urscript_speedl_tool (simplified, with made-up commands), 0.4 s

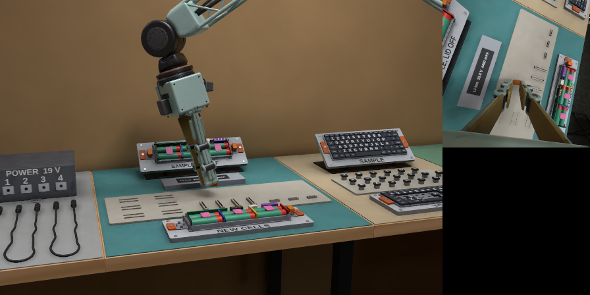R -35 364 1203, 29 95 -8, 41 -20 -89, 19. Base. Camera 421, 0 24 97, 100 0 0

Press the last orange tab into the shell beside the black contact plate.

speedl(in_tool([-0.100, 0.029, -0.013, -0.79, -1.01, -0.67]), a=5)
rq_move(234)
set_base([0.000, 0.000, 0.000])
